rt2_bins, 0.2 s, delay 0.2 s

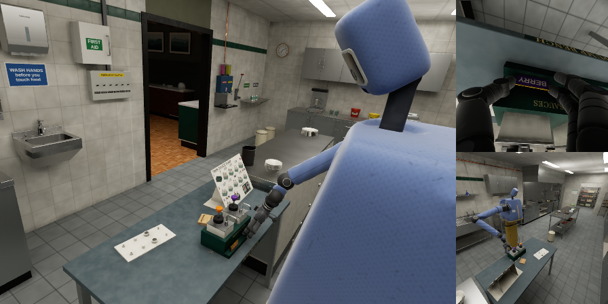R 630 -462 54, 39 15 -91, -36 93 0, 69, tips 0 -43 177, 15 53 178, -15 44 181. Base. Camera -23 534 921, 62 -71 -34, -73 -68 8

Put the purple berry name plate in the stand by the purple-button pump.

0 128 128 128 128 128 128 162 128 114 131 128 128 128 128 142 131 128 128 128
